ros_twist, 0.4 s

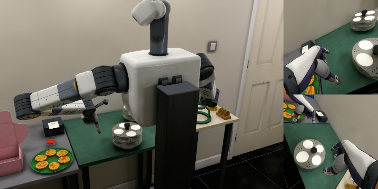R 431 -78 241, 0 0 -100, 84 55 0, 47, tips 15 4 125, 15 89 126, 6 44 74, -10 40 66, -22 39 60. L 451 173 156, 0 -26 -97, -100 0 0, 71, tips 15 12 123, 16 -106 124, 6 -44 74, -10 -40 66, -22 -39 60. Base. Camera -887 499 937, 84 -38 -39, -41 -91 1

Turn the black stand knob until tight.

finished: true
